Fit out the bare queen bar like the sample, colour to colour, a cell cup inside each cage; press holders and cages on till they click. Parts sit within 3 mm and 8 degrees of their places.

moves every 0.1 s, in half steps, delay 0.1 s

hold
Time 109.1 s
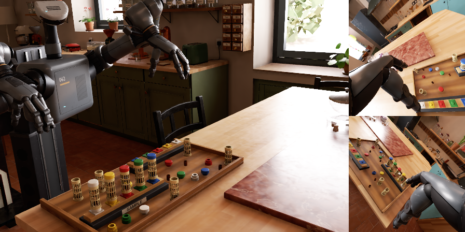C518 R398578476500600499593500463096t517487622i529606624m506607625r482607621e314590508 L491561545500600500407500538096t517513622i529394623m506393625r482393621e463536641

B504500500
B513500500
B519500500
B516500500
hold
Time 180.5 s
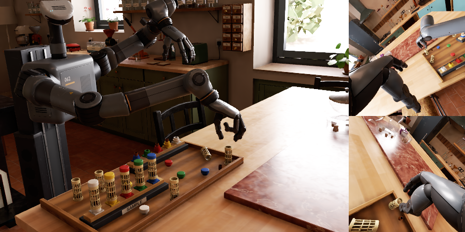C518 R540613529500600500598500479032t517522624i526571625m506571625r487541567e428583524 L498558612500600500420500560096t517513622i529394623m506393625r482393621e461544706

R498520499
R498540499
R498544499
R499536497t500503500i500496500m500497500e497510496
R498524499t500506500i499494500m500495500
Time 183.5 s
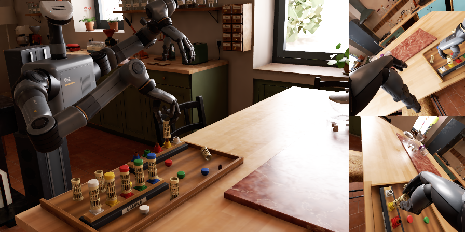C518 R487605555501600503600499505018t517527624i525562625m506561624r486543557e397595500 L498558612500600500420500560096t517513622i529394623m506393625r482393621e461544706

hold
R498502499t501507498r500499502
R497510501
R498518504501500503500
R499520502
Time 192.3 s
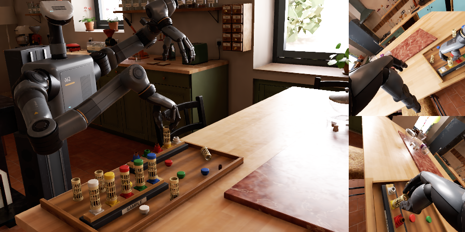C518 R487611556500600500600500506020t517528624i525564625m506564625r487540563e397597501 L498558612500600500420500560096t517513622i529394623m506393625r482393621e461544706

Rt500499500r500500501
Rt500498500i500502500m500503500
R498496499t500497500i500503500m500503500
R492480489500496500500t500494500i501506500m500506500
R483460476500492500500t500496500m500505500r500500501
R464458454500488500500r500500502
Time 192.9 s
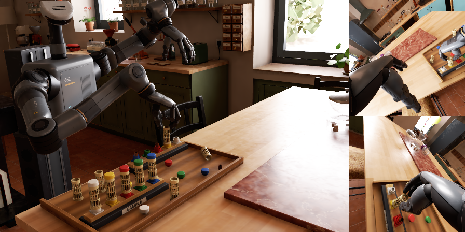C518 R486608555500600500600500508028t517524624i525568625m506568625r487540564e396596500 L499558612500600500420500560096t517513622i529394623m506393625r482393621e461544706

R448468433500488500500
R438480420500488500500
R435490418500488500500r500500501
R437500419502486501500
R438506420501486503500
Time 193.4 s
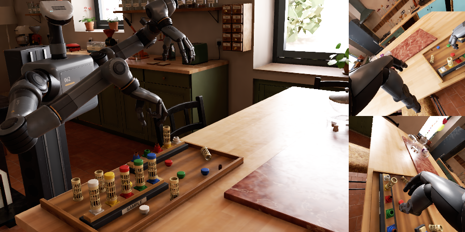C518 R472601537501600500598499519033t517522624i526571625m506571625r487540566e376591492 L498558612500600500420500560096t517513622i529394623m506393625r482393621e461544706

R437510417499488502500
R437512417500488500500
R437514419500488500500
R437518417499488502500
R437522419499488502500
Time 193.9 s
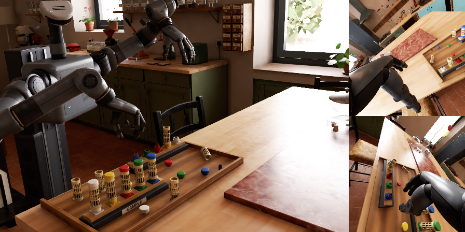C518 R455604515501600501595499531033t516521624i526571625m506571625r487540567e351591493 L498558612500600500420500560096t517513622i529394623m506393625r482393621e461544706

R440524421499488502500
R443526424499488502500
R448526433501488503500
R461526451501488503500
R476524466499488502500
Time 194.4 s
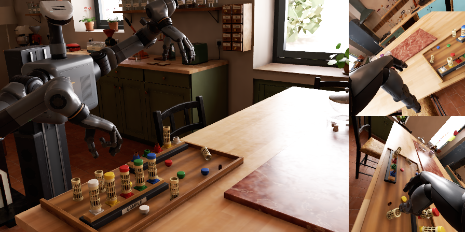C518 R440610495501600500591499542033t516521624i526571625m506571625r487540567e339598498 L498558612500600500420500560096t517513622i529394623m506393625r482393621e461544706

R490514484
hold
hold
hold
R499520502
